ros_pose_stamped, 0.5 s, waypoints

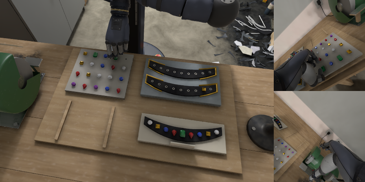R 452 -292 343, 0 0 -100, 100 0 0, 96, tips 15 -12 123, 21 106 124, 4 106 125, -13 107 122, -28 104 102. L 396 -49 50, 7 -1 -100, -98 16 -7, 10, tips 18 -30 106, 17 -65 108, 7 -44 74, -10 -40 66, -22 -39 59. Camera 863 32 585, -50 0 -87, 0 100 0
right_pose: {position: {x: 0.4515, y: -0.2921, z: 0.3429}, orientation: {x: -0.707, y: -0.707, z: 0.000, w: 0.000}}
right_gripper: {position: 0.0960}
right_thumb: {thumb_x: 0.0149, thumb_y: -0.0120, thumb_z: 0.1231}
right_index: {index_x: 0.0211, index_y: 0.1056, index_z: 0.1242}
right_middle: {middle_x: 0.0039, middle_y: 0.1063, middle_z: 0.1253}
right_ring: {ring_x: -0.0126, ring_y: 0.1067, ring_z: 0.1216}
right_little: {little_x: -0.0281, little_y: 0.1044, little_z: 0.1022}
left_pose: {position: {x: 0.3963, y: -0.0489, z: 0.0503}, orientation: {x: -0.647, y: 0.762, z: -0.026, w: 0.022}}
left_gripper: {position: 0.0096}
left_thumb: {thumb_x: 0.0175, thumb_y: -0.0295, thumb_z: 0.1061}
left_index: {index_x: 0.0175, index_y: -0.0646, index_z: 0.1079}
left_middle: {middle_x: 0.0066, middle_y: -0.0436, middle_z: 0.0736}
left_ring: {ring_x: -0.0100, ring_y: -0.0403, ring_z: 0.0660}
left_little: {little_x: -0.0217, little_y: -0.0394, little_z: 0.0593}

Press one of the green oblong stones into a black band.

right_pose: {position: {x: 0.4513, y: -0.2924, z: 0.3430}, orientation: {x: -0.707, y: -0.707, z: 0.000, w: 0.000}}
left_pose: {position: {x: 0.3973, y: -0.0477, z: 0.0347}, orientation: {x: -0.633, y: 0.773, z: -0.027, w: 0.021}}
left_gripper: {position: 0.0094}
left_index: {index_x: 0.0171, index_y: -0.0646, index_z: 0.1077}
left_middle: {middle_x: 0.0066, middle_y: -0.0436, middle_z: 0.0737}
left_little: {little_x: -0.0215, little_y: -0.0395, little_z: 0.0594}
